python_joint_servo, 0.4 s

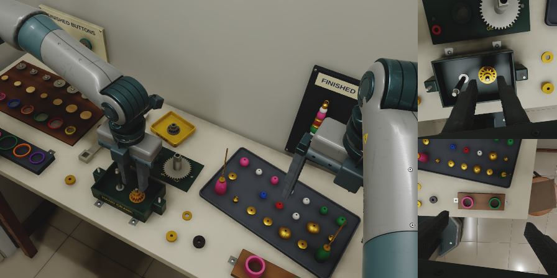R joints 143 58 -115 86 -64 113 -153, 523 -474 292, 0 0 -100, 0 -100 0, 128. L joints 115 6 -100 102 113 -79 98, 489 -80 77, 0 0 -100, 12 -99 0, 34. Torso joints 560. Camera 136 -456 822, 57 32 -76, 55 -83 7
right.servo_j([2.496, 1.006, -2.006, 1.497, -1.123, 1.969, -2.666])
right.gripper.move(0.128)
left.servo_j([2.007, 0.111, -1.745, 1.785, 1.969, -1.370, 1.717])
left.gripper.move(0.034)
torso.move(0.560)

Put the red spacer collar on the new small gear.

right.servo_j([2.496, 1.002, -2.005, 1.493, -1.122, 1.971, -2.667])
left.servo_j([2.038, 0.182, -1.727, 1.721, 2.013, -1.445, 1.597])
torso.move(0.559)
